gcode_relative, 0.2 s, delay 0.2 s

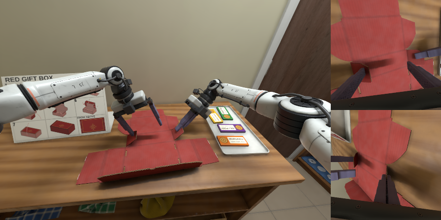R 581 -136 33, -19 67 -72, 1 -73 -68, 2. L 574 20 69, 0 -34 -94, 0 -94 34, 128. Base. Camera 156 -12 451, 81 -11 -57, -14 -99 0

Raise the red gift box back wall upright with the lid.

T1 G91 G1 X0.0 Y0.0 Z0.0 A0.0 B0.0 C0.0 S0.0
T2 G91 G1 X-27.6 Y24.5 Z-13.5 A6.8 B0.2 C0.0 S88.0
